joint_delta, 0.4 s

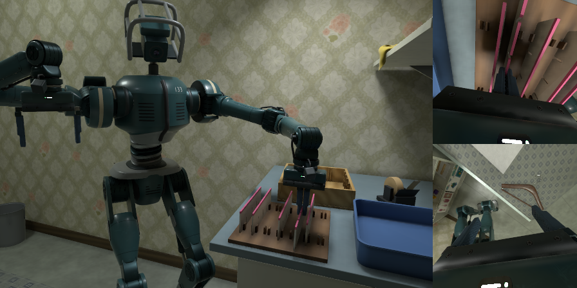R joints 159 86 -134 125 -72 107 -140, 307 -370 1049, 0 0 -100, 0 -100 0, 110. L joints 77 28 -79 57 -102 88 -25, 598 231 847, -1 0 -100, -80 -59 0, 3. Torso joints 357. Base. Camera 1161 -403 1180, -84 51 -18, 52 86 2

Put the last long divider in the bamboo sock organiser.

L514505504511506517505497 B500500500
